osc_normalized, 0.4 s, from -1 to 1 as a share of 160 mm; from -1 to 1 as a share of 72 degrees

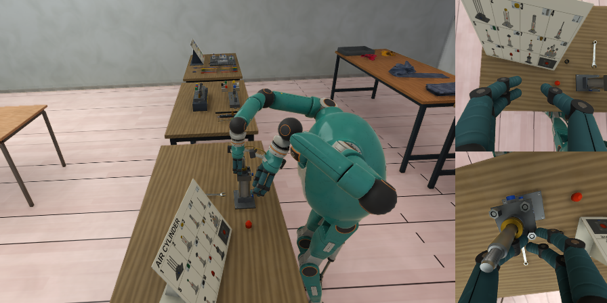R 434 118 186, 1 -1 -100, -3 100 -1, 3, tips 0 -13 144, 12 15 147, -12 -2 141. L 332 422 336, 42 8 -91, 16 -99 -2, 30, tips 0 24 146, 12 -23 147, -12 -23 147. Base. Camera 286 1203 940, 15 -85 -51, -99 -15 -3

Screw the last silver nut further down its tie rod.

[-0.008, 0.030, 0.000, -0.007, 0.007, 0.417, 0.68, 0.000, -0.023, 0.006, 0.000, 0.015, 0.004, 0.000, 0.109, 0.033, 0.000, 0.000, 0.000, 0.000, 0.000, 0.000, 0.52, 0.000, 0.000, 0.000, 0.000, 0.000, 0.000, 0.000, 0.000, 0.000, 0.000, 0.000, 0.000]
